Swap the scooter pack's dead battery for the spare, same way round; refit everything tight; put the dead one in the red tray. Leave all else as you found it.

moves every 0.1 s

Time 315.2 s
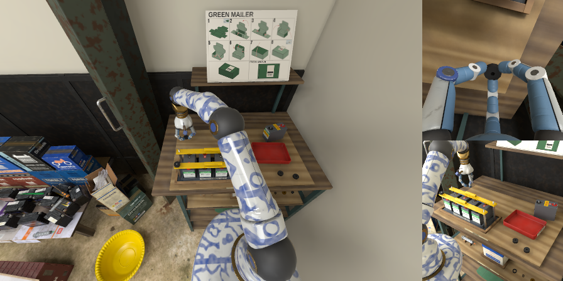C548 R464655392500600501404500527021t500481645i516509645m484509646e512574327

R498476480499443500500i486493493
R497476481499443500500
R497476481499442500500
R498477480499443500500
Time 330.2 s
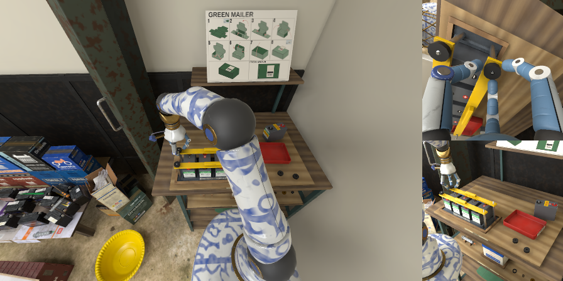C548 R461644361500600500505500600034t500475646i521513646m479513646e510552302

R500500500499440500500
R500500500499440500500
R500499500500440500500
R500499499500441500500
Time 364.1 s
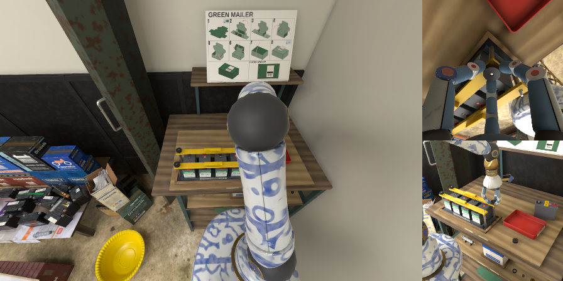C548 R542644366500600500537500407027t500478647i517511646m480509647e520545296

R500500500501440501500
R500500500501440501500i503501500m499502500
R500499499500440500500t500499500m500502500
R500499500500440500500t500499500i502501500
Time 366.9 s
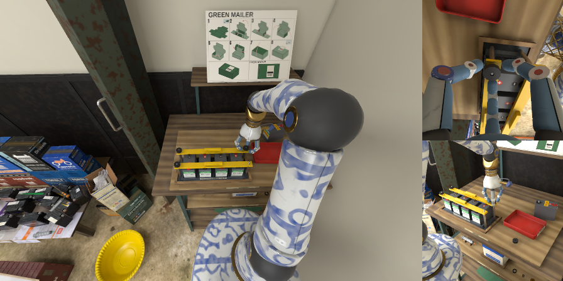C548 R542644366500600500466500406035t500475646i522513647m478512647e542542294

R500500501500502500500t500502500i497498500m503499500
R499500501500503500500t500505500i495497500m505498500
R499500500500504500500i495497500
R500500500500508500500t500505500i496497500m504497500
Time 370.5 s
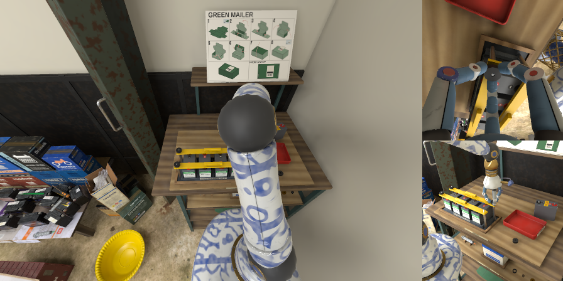C548 R541644366500600500482500402021t500482645i515509646m482509646e516547297

Rm512493494
hold
Rt500503498i494499497m506496497
R499499499500499500500t500500499i500499500m500499500
R499499499500486500500t500499500i501500500m499500500
R499499500500463500500t500499500i501501500m499501500
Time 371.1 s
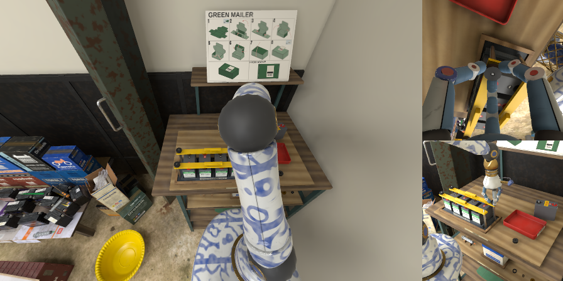C548 R541644366500600500484500401024t500480645i517510646m482509646e516547296

R500499500500446501500t500499500i501502499m498502500
R501500500500441501500t500498500i502501499m498502500
R501500500500440501500t500497500i502501499m497501500
R500500500500440500500m498501500
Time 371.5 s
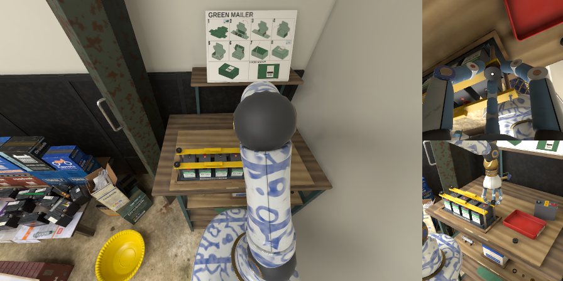C548 R541644366500600500565500424029t500478646i519512646m479511646e523545296

R500499500500440500500i503501501
R500499500500440501500t500498501m499501500
R500500500500440501500
R501500500500440501500m500501500
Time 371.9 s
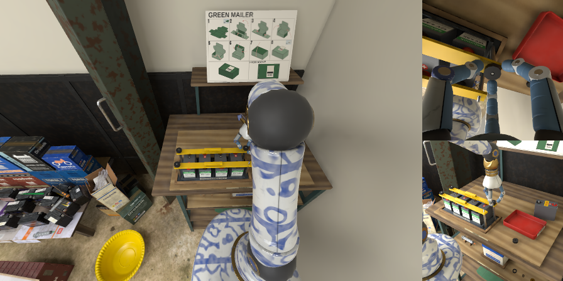C548 R541644366500600500600500502034t500475646i521513646m478512647e527544295

R500499500500441501500i501500500
R500499500500441501500
R500500500500440501500
R500500500500440500500
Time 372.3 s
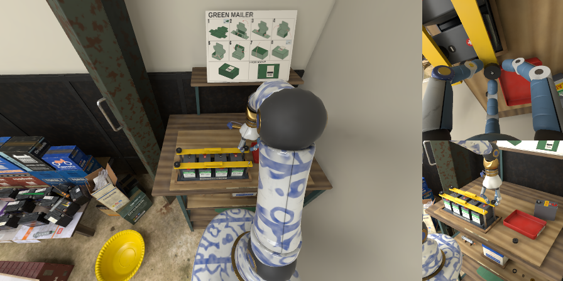C548 R541644366500600500564500577034t500475647i522513646m478513647e531543295

R500500500500440500500
R500500500500440501500t500499500
R501500500500440501500
R501499500500440501500
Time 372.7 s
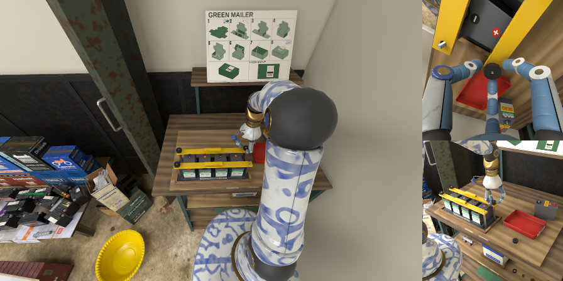C548 R541644366500600500482500598035t500474647i522513646m478513647e535543294

R500499500500440500500
R500500500500440500500
R499500500500440500500
R500500500500439500500
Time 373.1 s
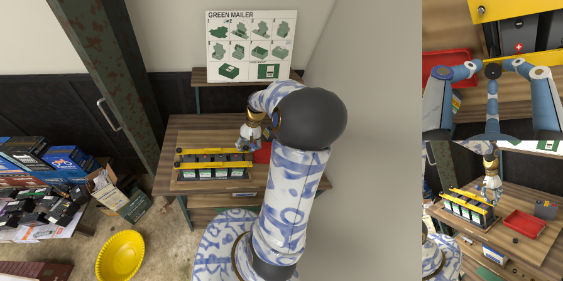C548 R541644366500600500419500559035t500474647i522513646m478513647e538543294

R500500500500440501500
R500500500499440501500
R500500500500440500500
R500500500500440500500e502500499
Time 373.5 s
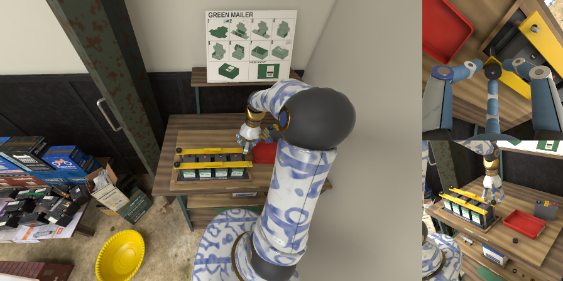C548 R541644366500600500406500466035t500474647i522513646m478513647e540543294

R500499499500440500500
R500500500500440501500
R500500500500453501500
R500500500500476500500
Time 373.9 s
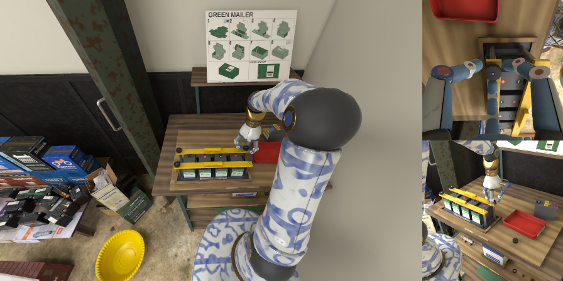C548 R541644366500600500460500409035t500474647i522513646m478513647e542543294

hold
hold
hold
Rt500505500i496498500m504498500
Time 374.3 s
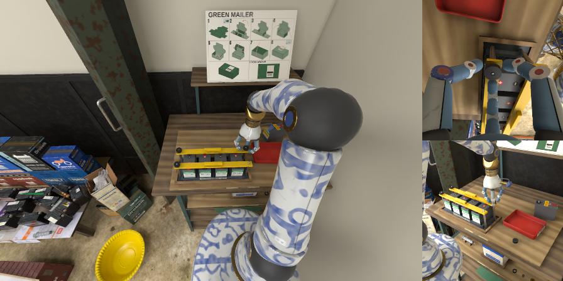C548 R541644366500600500465500406035t500474647i522513646m478513647e542543294

R500500499500502500500
R500500499500504500500t500505500i496498500m504498500
R500499500500508500500t500504500i496497500m504498500
R500499500500527500500t500503499i496497498m504497498
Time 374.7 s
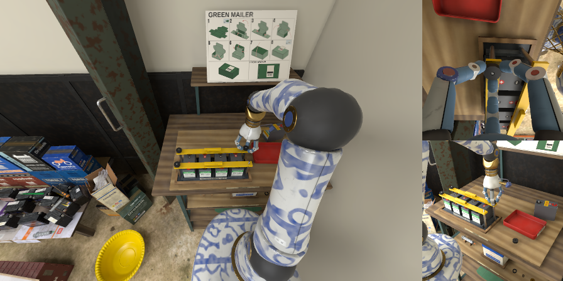C548 R541644366500600500455500411025t500480647i518510647m482511647e542543294

R500500500500547500500t500508497i490494495m510494495
R500500500500557500500t500512494i484492491m515490491
R500500500500559499500t500513494i483492491m516489491
R500499500500559499500
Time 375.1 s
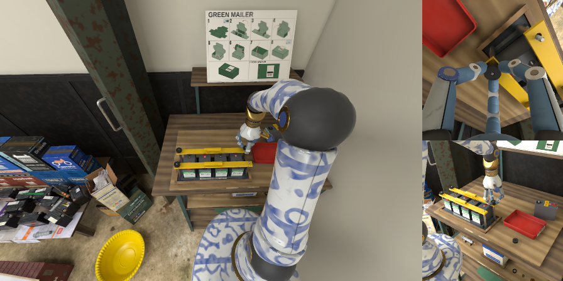C548 R541644366500600500404500471021t500482646i517509646m484511646e540543294

R500499500500560500500
R501499500500560500500
R501499500500560499500
R500499500500560499500
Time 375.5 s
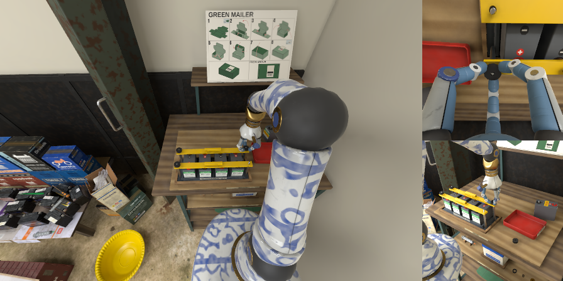C548 R541644366500600500416500555021t500482646i517509646m485511646e538543294

R501499500500560500500m514488491
R501499500500559500500
R501499500500560500500
R501499500500560499500
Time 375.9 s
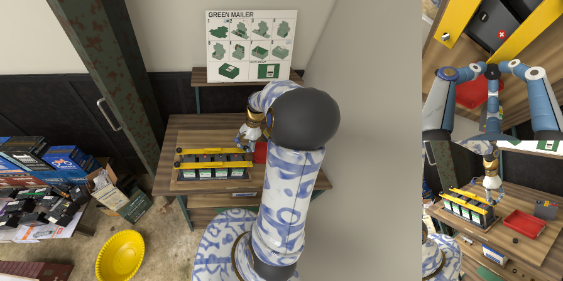C548 R541644366500600500487500599021t500482646i517509646m485510646e535543294

R501499500500560499500i483493491
R501499500500559500500
R501499500500560500500e489501501
R500499500500560499500m513488492
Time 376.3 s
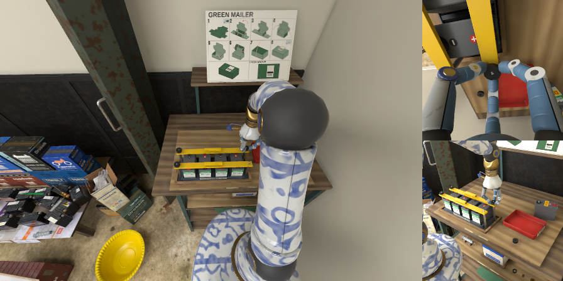C548 R541644366500600500567500574021t500482646i516509645m485510646e532543295

R500499500500560499500
R501499500500559500500
R501500499500560500500
R500499499500560499500
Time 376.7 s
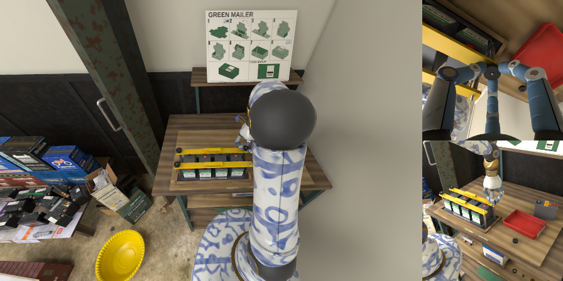C548 R541644366499600500600501497021t500481646i516509645m484509646e528544295

R500499500500559499500
R500500500500559499500
R500499500500560499500i485493492m514488491
R500499500500560499500
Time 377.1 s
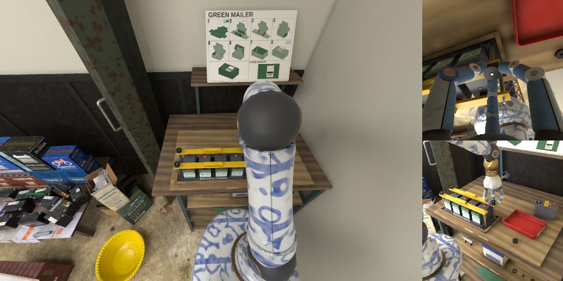C548 R541644366500600500563500422021t500482646i515510645m483509646e523545296

R500500500500560499500
R500500500500560500500
R499499500500555500500
R500499500500535500500
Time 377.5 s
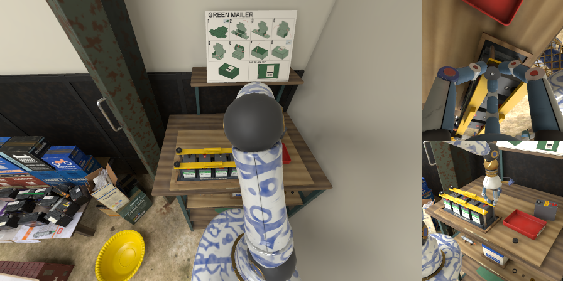C548 R541644366500600500487500401021t500482646i515510645m483509646e518546296

R500500501500514499500
Ri486492493m516489491
hold
hold
R500499500500498500500t500509496i489493495m512491494
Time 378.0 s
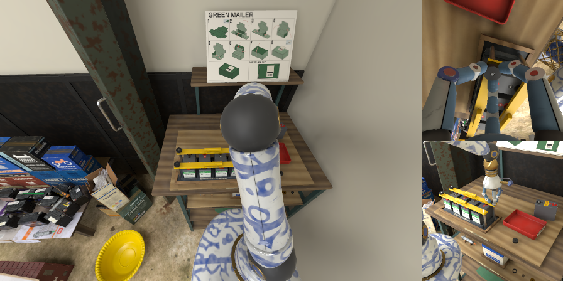C548 R541644366500600500481500402021t500482646i516510646m483510646e517547297

R500499500500493500500t500503498i496498498m504497498
R500500500500474501500t500499500i500501500m499500500
R500500500500453501500t500499500i501501500m499501500
R500500500500442500500t500498500i501501500m499501500
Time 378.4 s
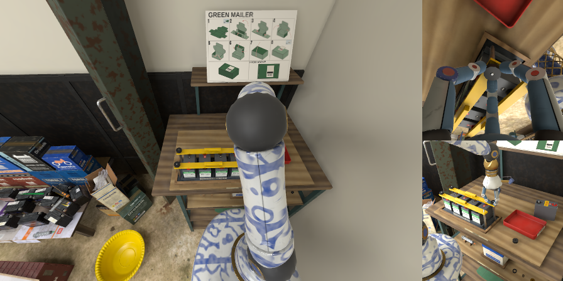C548 R541644366500600500517500401025t500480646i516512646m481510646e520546296

R499500500500440500500t500498500i502500500m499502500
R500499500500440500500t500497500i503501500m498502500
R501499500500440501500
R500500500500440501500
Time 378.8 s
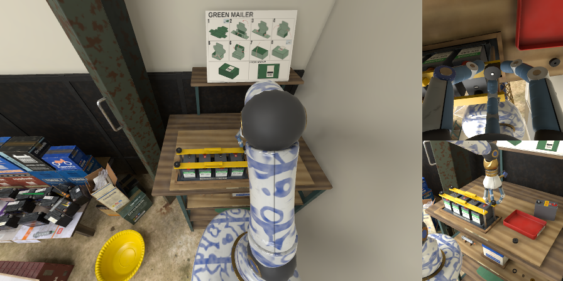C548 R541644366500600500586500450030t500477646i519512646m480512647e525544295

R500500500500441501500t500499500i502500500m499501500
R500499500500441501500t500498500i502500500m499501500
R500499500500440501500
R500500500500440500500i502501500
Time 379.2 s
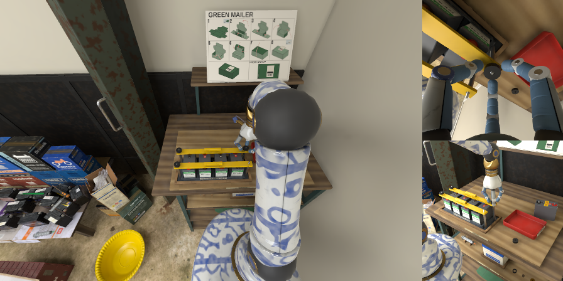C548 R541644366500600500594500533034t500475646i521512646m478513647e530543295

R500500500500440500500
R501500499500440501500
R501500499500440501500
R500500500500440501500
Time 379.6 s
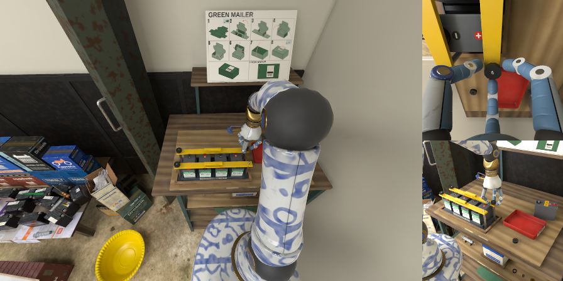C548 R541644366500600500535500594035t500474646i522513646m478513647e533543294

R500500500500440500500
R500500500500440500500
R500499500500440501500
R500499500500440501500e503500501
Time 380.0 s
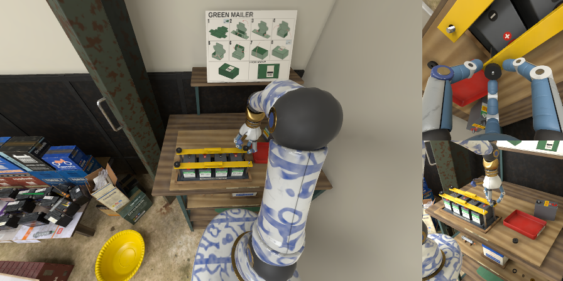C548 R541644366500600500461500592035t500474646i522513646m478513647e536543294

R500500500500441500500
R499500500500441500500
R500500500500440500500
R500500500500440500500
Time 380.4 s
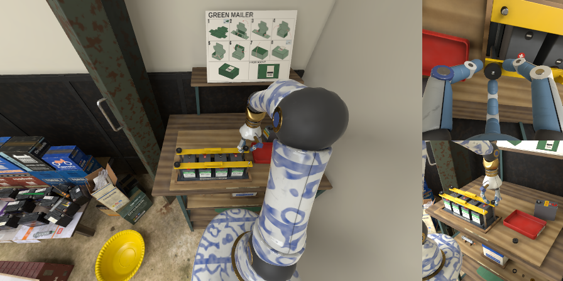C548 R541644366500600500402500519035t500474646i522513646m478513647e538543294

R500500500500440500500
R500500500500440501500
R501500500500440501500
R501500500500440500500
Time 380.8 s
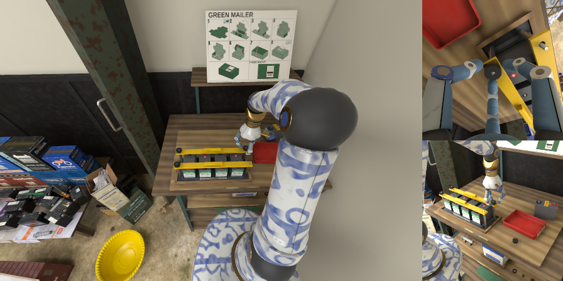C548 R541644366500600500416500446035t500474646i522513646m478513647e541543294

R500499500500444500500
R500499499500464500500
R500500499500486500500
hold
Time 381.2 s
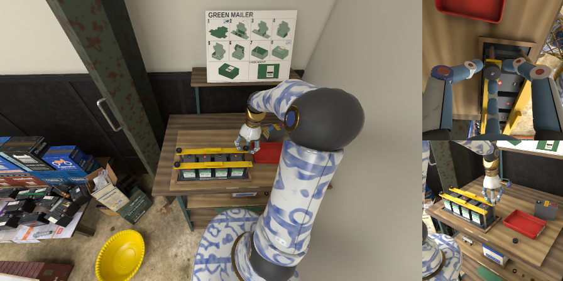C548 R541644366500600500465500406035t500474646i522513646m478513647e543543294

hold
R500500501500502500500t500502500i499499500m502498500
R499500501500503500500t500504500i497498500m504497500
R499500500500503500500t500504500m504497500
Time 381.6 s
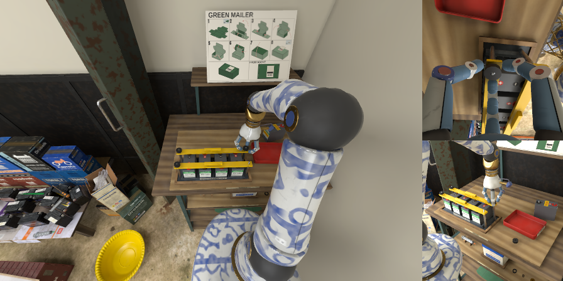C548 R541644366500600500464500407032t500476646i521512646m480511647e542543294

R500499500500508500500t500504500i497498500m505498500
R500499500500527500500t500504500i497498500
R500500500500547500500i497498500m501500499
R501500500500557500500t500501500i499499500m501499499
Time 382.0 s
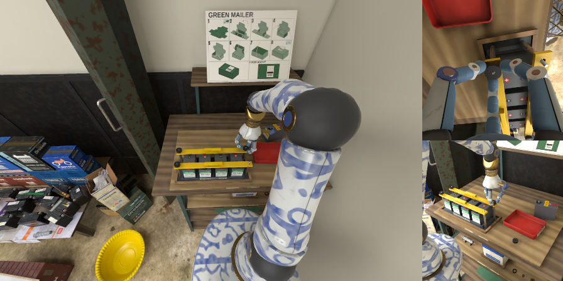C548 R541644366500600500432500426025t500480647i519510646m483511647e541543294

R501500500500559499500t500505498i493498497m507494496
R500500500500560499500t500510496i487494494m514489493
R500500500500560499500t500514494i483492491m518487490
R501499500500560500500
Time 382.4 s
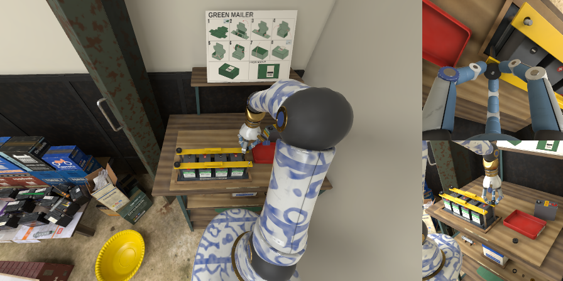C548 R541644366500600500400500493021t500481646i517509646m485510646e539543294

R501499500500560500500
R500499500500560500500t500513494
R500499500500560500500
R500499500500560500500m515487491
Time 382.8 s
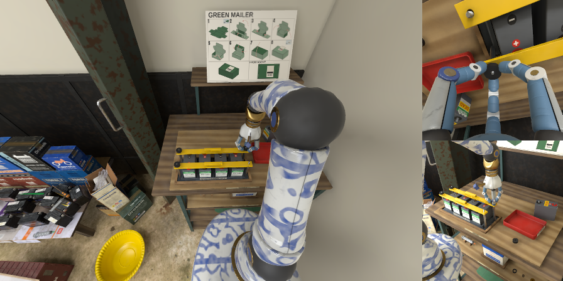C548 R541644366500600500438500578021t500482646i517510646m485511646e536543294

R500499500500559499500
R500499500500560499500e489501501
R500499500500560500500
R500499500500559500500
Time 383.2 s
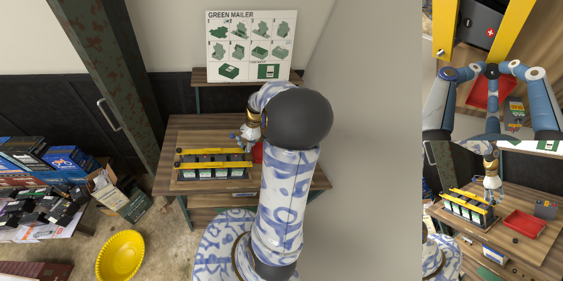C548 R541644366500600500520500598021t500481646i516509645m485510646e533543295

R500499500500559500500
R500499500500560499500
R500499500500560499500
R500499500500559500500
